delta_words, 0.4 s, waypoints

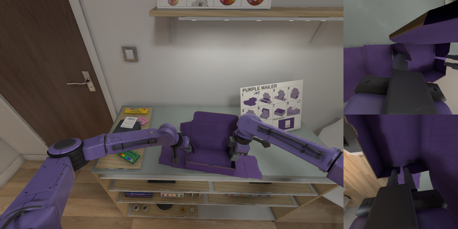R 291 578 378, 0 100 0, 17 0 99, 21. L 89 606 439, 53 81 26, 83 -44 -34, 0. Base. Head 14 41. Camera 1466, 0 65 76, 100 0 0

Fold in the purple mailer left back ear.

R down 5 tipaway 0 open 1 L right 25 down 1 away 13 tipaway 1 ccw 1 tipleft 3 B500500500
